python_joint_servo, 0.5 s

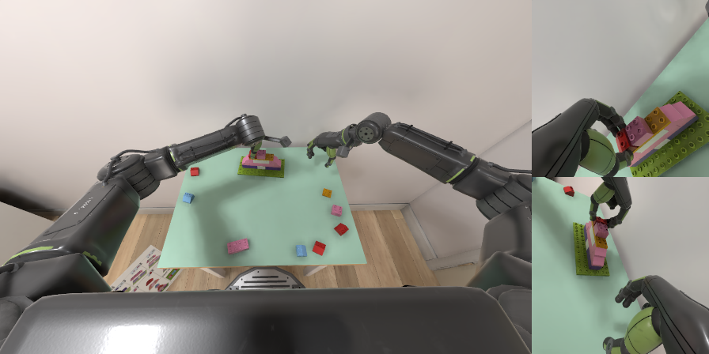R joints 63 54 -73 97 76 -51 -5, 523 -208 842, 0 -2 -100, 71 70 -2, 54, tips 15 12 125, 24 81 125, 6 81 125, -10 40 66, -21 40 59. L joints 65 17 -76 88 30 -82 56, 563 36 843, 3 17 -98, -99 15 0, 26, tips 15 -27 124, 23 -68 125, 6 -68 125, -10 -43 56, -22 -42 51. Torso joints 388. Base. Head -1 55. Camera 96 -3 1346, 57 -1 -82, -2 -100 0
right.servo_j([1.104, 0.937, -1.268, 1.685, 1.330, -0.893, -0.086])
right.gripper.move(0.054)
right.move_thumb(0.015, 0.012, 0.125)
right.move_index(0.024, 0.081, 0.125)
right.move_middle(0.006, 0.081, 0.125)
right.move_ring(-0.010, 0.040, 0.066)
right.move_little(-0.021, 0.040, 0.059)
left.servo_j([1.137, 0.303, -1.325, 1.539, 0.515, -1.439, 0.973])
left.gripper.move(0.026)
left.move_thumb(0.015, -0.027, 0.124)
left.move_index(0.023, -0.068, 0.125)
left.move_middle(0.006, -0.068, 0.125)
left.move_ring(-0.010, -0.043, 0.056)
left.move_little(-0.022, -0.042, 0.051)
torso.move(0.388)
base.move(0.000, 0.000, 0.000)
head.move(-0.016, 0.960)

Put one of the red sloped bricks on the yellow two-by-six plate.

right.servo_j([1.104, 0.935, -1.268, 1.681, 1.332, -0.893, -0.089])
right.gripper.move(0.055)
right.move_middle(0.006, 0.082, 0.125)
right.move_little(-0.021, 0.040, 0.060)
left.servo_j([1.127, 0.291, -1.330, 1.510, 0.505, -1.417, 0.970])
left.gripper.move(0.011)
left.move_thumb(0.016, -0.052, 0.116)
left.move_index(0.022, -0.056, 0.121)
left.move_middle(0.006, -0.055, 0.120)
left.move_little(-0.021, -0.041, 0.051)
head.move(-0.019, 0.958)
